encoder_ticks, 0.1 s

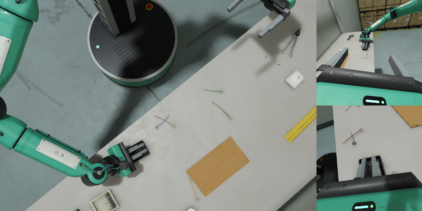R joints 53 64 -78 83 -43 52 -92, 587 -343 24, 16 79 -60, 98 -20 -1, 13. L joints 26 26 -4 119 -78 82 -52, 496 128 326, 4 -98 -20, -96 1 -27, 110. Torso joints 674. Camera 591 -264 1005, -9 7 -99, 63 78 0
2648,2777,1163,2988,1562,2640,1002,13,2346,2342,2006,3406,1161,2986,1456,110,674

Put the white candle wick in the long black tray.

2648,2777,1163,2987,1563,2640,1002,19,2346,2342,2006,3406,1161,2986,1456,110,674
